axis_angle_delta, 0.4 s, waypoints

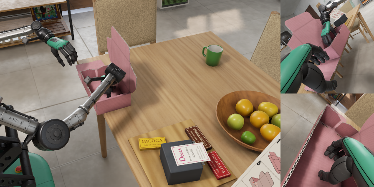R 549 -38 773, 0 0 -100, 11 99 0, 42, tips 15 19 125, 21 75 126, 4 75 125, -13 75 122, -28 78 109. L 440 215 813, 25 -44 -86, -42 76 -50, 56, tips 15 -11 124, 21 -82 125, 4 -83 125, -13 -83 121, -27 -85 109. Base. Camera 255 -929 1591, 35 67 -65, 90 -43 3

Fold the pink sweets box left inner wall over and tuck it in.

right position: 0.0 -0.1 -0.5; rotation: -0.42 -0.91 -0.03 0.9; gripper: 4.1; thumb: 0.0 0.2 0.0; index: 0.0 0.0 0.0; middle: 0.1 0.0 0.1; little: 0.0 0.0 0.0
left position: 2.3 0.7 -4.4; rotation: -0.35 -0.17 -0.92 10.0; gripper: 5.5; thumb: 0.0 0.0 -0.1; index: 0.0 0.1 0.0; middle: 0.0 0.0 0.0; ring: 0.0 0.0 0.0; little: 0.0 0.0 0.0
base: 0.0 0.0 0.0
